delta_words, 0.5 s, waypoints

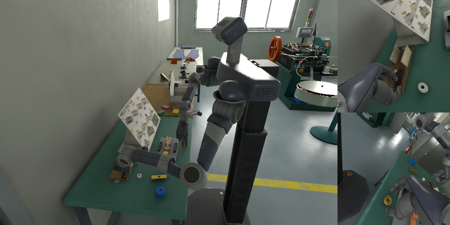R 92 760 1001, 0 100 0, -15 0 -99, 41, tips 15 19 125, 24 75 126, 6 74 125, -10 40 66, -21 39 60. L -244 755 738, 0 100 0, 60 0 -80, 25, tips 15 -27 124, 24 -67 125, 6 -67 125, -10 -40 66, -21 -39 59. Base. Camera 805, -1 47 88, 100 2 0

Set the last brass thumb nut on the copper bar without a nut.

R left 1 down 11 tipaway 0 open 1t500500500i500500500m500500501r500500500l500500500 L right 0 close 1t500500500i500500500m500500500r500500499l500500499 B500500500
